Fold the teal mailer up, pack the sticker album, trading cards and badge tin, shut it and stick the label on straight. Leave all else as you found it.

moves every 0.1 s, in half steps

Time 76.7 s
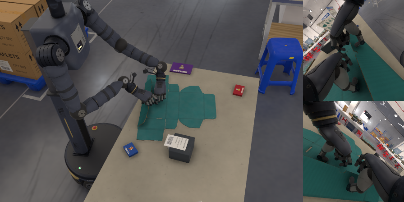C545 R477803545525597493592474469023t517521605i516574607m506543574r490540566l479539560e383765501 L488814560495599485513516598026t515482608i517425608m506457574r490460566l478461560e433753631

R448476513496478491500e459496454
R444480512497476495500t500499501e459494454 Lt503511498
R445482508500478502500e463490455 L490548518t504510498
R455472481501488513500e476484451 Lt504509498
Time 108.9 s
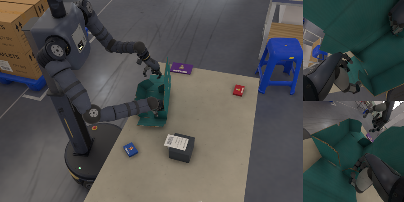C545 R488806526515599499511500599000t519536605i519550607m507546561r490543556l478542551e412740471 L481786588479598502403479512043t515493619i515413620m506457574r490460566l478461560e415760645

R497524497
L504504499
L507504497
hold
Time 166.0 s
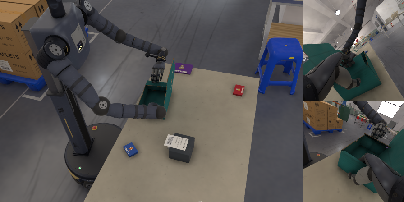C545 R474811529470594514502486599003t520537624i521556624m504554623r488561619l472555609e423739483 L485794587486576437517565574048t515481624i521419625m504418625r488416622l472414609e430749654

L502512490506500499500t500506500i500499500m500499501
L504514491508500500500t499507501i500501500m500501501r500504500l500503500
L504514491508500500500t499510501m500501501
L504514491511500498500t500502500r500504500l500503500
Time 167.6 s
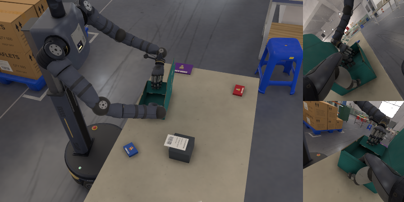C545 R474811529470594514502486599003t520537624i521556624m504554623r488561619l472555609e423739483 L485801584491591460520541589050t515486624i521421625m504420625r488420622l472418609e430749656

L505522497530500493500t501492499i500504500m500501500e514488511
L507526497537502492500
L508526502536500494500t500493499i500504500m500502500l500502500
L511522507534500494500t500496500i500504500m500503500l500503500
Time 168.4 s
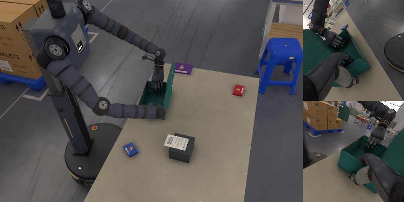C545 R474811529470594514502486599003t520537624i521556624m504554623r488561619l472555609e423739483 L486807586500600498523502597034t516474623i521426626m504425625r488426622l472427609e435744657

L507506504502500500500t500495499i500506499m500503500l500503500
L507506506504500501500t500495500i500506499m500503500r500502499
L507506506t500495499i499507499r500502499
L508508508498500502500t500494499i499508499m500504499l500501500
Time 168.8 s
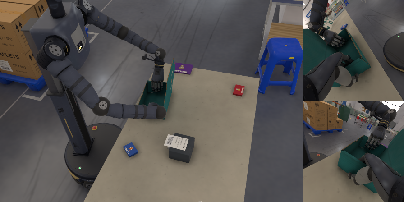C545 R474811529470594514502486599003t520537624i521557624m504554623r488561619l472555609e423739483 L486807587500600499523501597028t516469623i521427625m504426625r488427621l472430609e436744657

L508508508491498502500t500494499i499509499m500505499r500501500l500502500
L508506508489498504500t500494499i500510498m500505499r500501500
L508506508489500504500t500494498i500511498m500506499r500501500l500502500
L508506508487500503500t501493498i500511498m500507499r500502500l500502500
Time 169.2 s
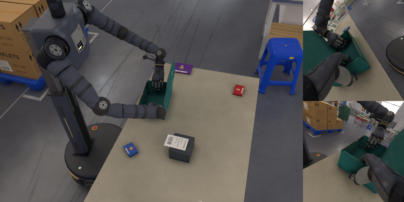C545 R474811529470594514502486599003t520537624i521557625m504554623r488561619l472555609e423739483 L486808587498600491523509597022t516465622i521429625m504428625r488428621l472431609e434745657

L506506508489500504500t501492498i499512498
L507504506493500503500t501491497i499513497m500507498l501502500
Lt501489497i499514497m500508498r500502500
Lt501488496
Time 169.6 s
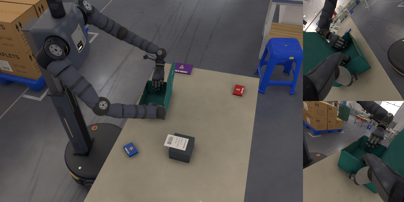C545 R474811529470594514502486599003t520537624i521557625m504554623r488561619l472555609e423739483 L486808587497599487523514596021t516465622i521430626m504429625r488429622l472432610e434745657

Lt501487496i500515497m500509498r500503500
Lt502486495i500515496
Lt502484494i499516495m500510497r500503499
L507504506496498501500t502483494i499517495r500504499l500502499
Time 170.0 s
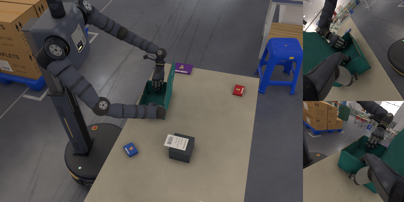C545 R474811529470594514502486599003t520537624i521557625m504554623r488561619l472555609e423739483 L486808587497599487523514596020t516465622i521430626m504430626r488429622l472432610e434745657

L506504508491498502500
L506502508489500504500t502481493i500517496m500510497
L507502506487500503500t503481492i499517495m500510497l500502500
L508500502487498503500t503481492i499517495r500503500l500502500
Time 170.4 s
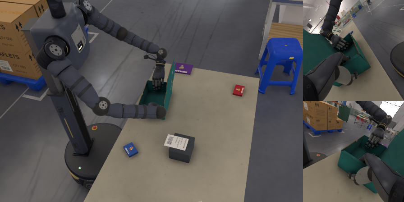C545 R474811529470594514502486599003t520537624i521557625m504554623r488561619l472555609e422739483 L487808588495598479522522595011t516460621i521435625m504434625r488433621l472433609e433746657

L506498501489498504500t503480491i499517494m501509497l500503500
L506498499493500503500t503480491r500503500
Lt503479490i500514495m500507498r500503499l501503500
Lt503478490i500513496r500503499l501503500
Lt503476488r500503499l500503500
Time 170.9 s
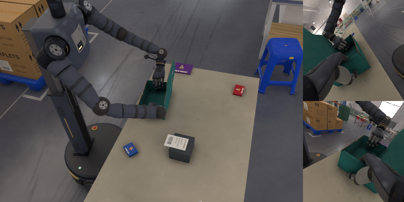C545 R474811529470594514502486599003t520537624i521557625m504554623r488561619l472555609e422739483 L487808588494597476522525594004t516459621i521440624m504439624r488437620l472435609e432747657

L505500497500500502500i499514495m500506498l500503500
L505504495506500512500t503478490i499513495r500501500
L508508494514500522500t503481492i499511496m501504499l500503500
L508510494518500527500t503482493i500510497
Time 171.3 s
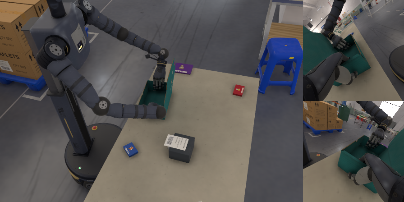C545 R474811529470594514502486599003t520537624i521557625m504554623r488561619l472555609e422739483 L487808588487597480521522595004t516459622i521441625m504440624r488438620l472437609e436745654

L506514493520500529500t502483493i500509497m501503499l499503500
L505518495517500526500t502484493
L503522497512500521500i499508497m500502499
L502526498509500516500t502485494l500503499
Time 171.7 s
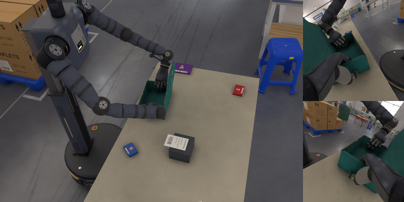C545 R474811529470594514502486599003t520537624i521557625m504554623r488561619l472555609e423739483 L487808588472596492519514597004t516460622i521441625m505440624r488438620l472438609e443742646

R494534501 L500530498505498513500
L500534498503498513500i500510496m500504499l501502500
L500538500503498513500
L498542500503496513500i500509497m500503499
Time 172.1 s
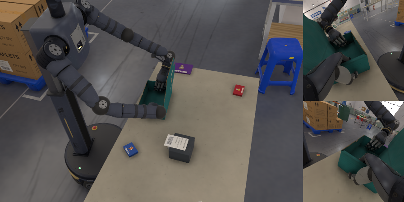C545 R474811529470595514502486599003t520537624i521557625m504554623r488561619l472555609e423739483 L487809588467594494520514597004t517461622i521442624m505441624r488438620l473439609e445741641

L498544502503496513500
L497544503t500484494
L495542503l499501500
hold
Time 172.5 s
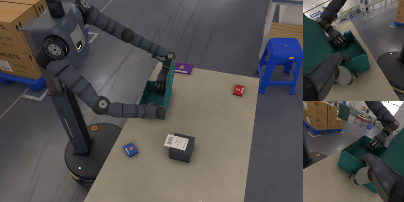C545 R474811529470595514502486599003t520537624i521557625m504554623r488561619l472555609e423739484 L487810588468594494521514597004t518461622i521442624m505442624r488438620l473440609e446740640

hold
R499520506499500504500 L500522502502496509500
R500508510502500502500t498516494i500493497 L504506501502498502500t499488496i499506498m500501500l500501500
R501506513t499505498i500498499m500499500r500501500 L504504499500498502500t500496499i500502499m500501500
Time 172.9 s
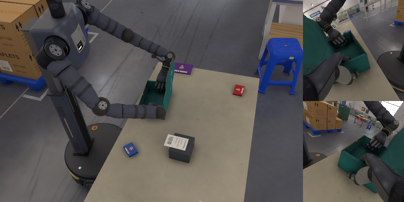C545 R474811529470594515502485599003t520537624i521557625m504554623r488561619l472555609e422740482 L488809588469595494521513597005t518461622i521442624m505441624r488438620l473440609e445741642

Rt500499500i500501500m500501500l500501500 L502504498499498504500t500501500i500499500m500499500r500499500l500499500
R498506510t500498500i500502500m500503500r500502500l500503500 Lt500502500i500498500m500498500r500498500l500497500
Rt500498500i500504500m500505500r500504500l500504500 Lt500502500i500497500m500496500r500496500
Rt500497500i500505500m500505500r500505500l500505500 Lt500503500i500496500m500495500r500495500l500495500
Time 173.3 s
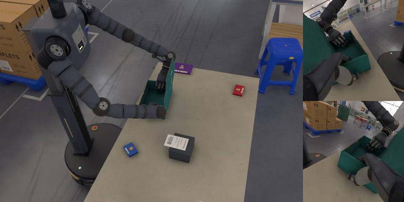C545 R474811530470594515502485599008t520534624i521558624m504556623r488563619l472556609e422740483 L488809588468595494521513597010t519465623i521441624m505440624r488437620l473438609e445741642

Rt497487500i500512501m500513501r500513501l500512501 Lt498514501i500487501m500487501r500488501l500487500
Rt495480500i500515501m500516502r500517502l500518501 Lt496519501i500485501m500487501r500488501
Rt496486500i500513501m500515502r500513502l500514500 Lm500489501l500488500
Rt497493500r500505501l501510499 Lt498507500i500494500l500493500
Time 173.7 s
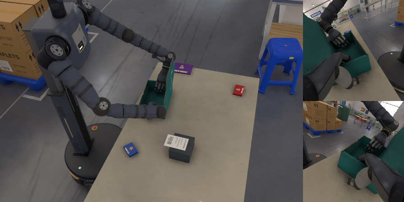C545 R474811530470594515502485599039t517519624i521574625m504573625r488580621l472574610e422740483 L488810587468594494520514597042t516482624i521426625m505426625r488424621l473425610e445741642

Rt497496500i500503500r500498500l501506499 Lt499501500
Rm500502500l501504500
Rt497496500
R498506500t496496501
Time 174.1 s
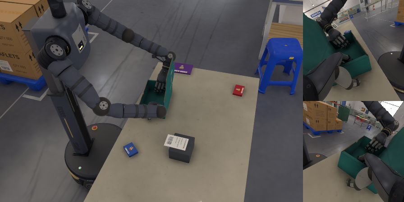C545 R474811531470594515502485599044t517518624i521577626m504577625r488578621l472580609e422740483 L488810587468594494520513597045t515483624i521424625m504424625r488423621l473421610e445741642

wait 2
R498508498500500500500t496496500
hold
R498506498498502500500 L502500500
R498492500491510494500t496495500 L500488500506500491500
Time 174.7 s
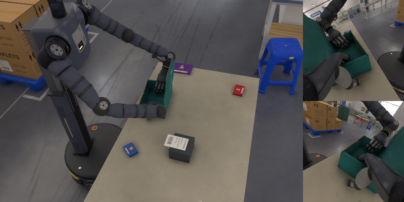C545 R474810531470594514503486599045t515517624i521577625m504577625r488578621l473580609e422740482 L488810588468594494520513597045t515483624i521424625m504424625r488423621l473421610e445741642

R496476499485516486500 L498474498510502482500
R494462501482520481500t501500500 L495464497511502478500e488492553
R493456503482522481500t502503500e465480439 L494460499511502478500
R493452503486520482500e472476444 L496456499509502478500
